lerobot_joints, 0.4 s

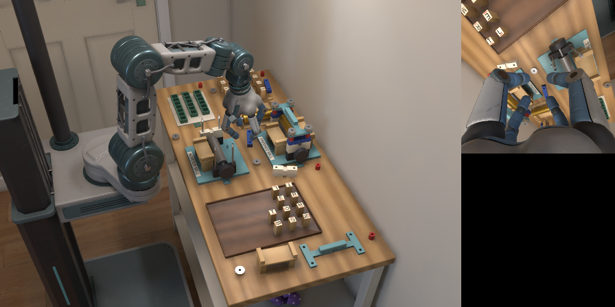R joints 64 -80 1 114 -2 56 -85, 471 -43 175, 14 6 -99, -22 98 3, 52, tips 0 -34 158, 35 0 158, 0 37 158, -35 0 158. Torso joints 589. Base. Camera 73 -1135 1141, 23 70 -68, 95 -31 0
{"j1.pos": 63.7, "j2.pos": -80.0, "j3.pos": 0.8, "j4.pos": 114.5, "j5.pos": -1.7, "j6.pos": 55.9, "j7.pos": -84.6, "grip.pos": 32, "thumb_x.pos": 0.0, "thumb_y.pos": -34.1, "thumb_z.pos": 157.8, "index_x.pos": 35.0, "index_y.pos": 0.0, "index_z.pos": 157.9, "middle_x.pos": 0.0, "middle_y.pos": 36.7, "middle_z.pos": 157.8, "ring_x.pos": -34.9, "ring_y.pos": 0.0, "ring_z.pos": 157.8, "t1.pos": 589.2, "forward.pos": 0.0, "left.pos": 0.0, "turn_left.pos": 0.0}

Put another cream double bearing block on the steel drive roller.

{"j1.pos": 65.4, "j2.pos": -68.0, "j3.pos": 19.5, "j4.pos": 99.6, "j5.pos": -8.8, "j6.pos": 49.7, "j7.pos": -102.1, "grip.pos": 23, "thumb_x.pos": 0.0, "thumb_y.pos": -28.2, "thumb_z.pos": 156.3, "index_x.pos": 27.8, "index_y.pos": 0.0, "index_z.pos": 155.8, "middle_x.pos": 0.0, "middle_y.pos": 29.1, "middle_z.pos": 155.8, "ring_x.pos": -27.8, "ring_y.pos": 0.0, "ring_z.pos": 155.8, "t1.pos": 588.9, "forward.pos": 0.0, "left.pos": 0.0, "turn_left.pos": 0.0}
